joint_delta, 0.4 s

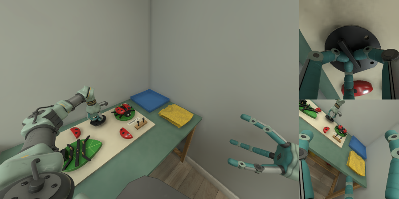R joints 33 53 -17 126 -81 57 -149, 426 -118 292, 23 97 -12, 96 -20 18, 142, tips 0 -82 147, 71 41 147, -71 41 147. L joints 55 72 -51 59 -136 108 -140, 424 666 43, 0 0 -100, 2 -100 0, 6, tips 0 17 133, 7 -5 133, -7 -5 132. Torso joints 267. Base. Camera 105 43 585, 75 40 -53, 47 -88 0

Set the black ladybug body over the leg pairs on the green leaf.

R500500500499500501499500 L367734486858707367567494t500495497i496503496m505504496 B500500500
